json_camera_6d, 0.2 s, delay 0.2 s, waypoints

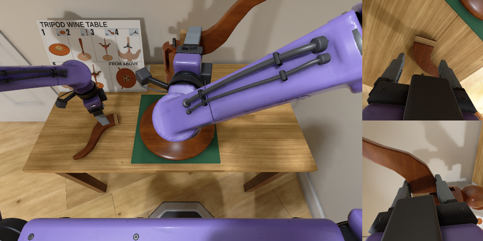R 33 -178 408, 17 -83 52, 8 54 84, 57. L -314 -28 691, 0 53 85, 43 76 -48, 80. Base. Head 0 58. Camera 639, 0 -53 -85
{"right": {"position": [0.033, -0.178, 0.408], "rotation": [0.982, 0.103, -0.157, 0.077, 0.542, 0.837], "gripper": 0.057}, "left": {"position": [-0.314, -0.028, 0.691], "rotation": [0.903, -0.365, 0.228, 0.430, 0.765, -0.480], "gripper": 0.080}, "base": [0.000, 0.000, 0.000], "head": [0.001, 1.011]}

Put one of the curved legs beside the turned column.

{"right": {"position": [0.032, -0.159, 0.437], "rotation": [0.980, 0.113, -0.161, 0.076, 0.537, 0.840], "gripper": 0.047}, "left": {"position": [-0.314, -0.028, 0.691], "rotation": [0.902, -0.366, 0.230, 0.432, 0.764, -0.478], "gripper": 0.080}, "base": [0.001, 0.000, 0.000], "head": [0.000, 1.011]}
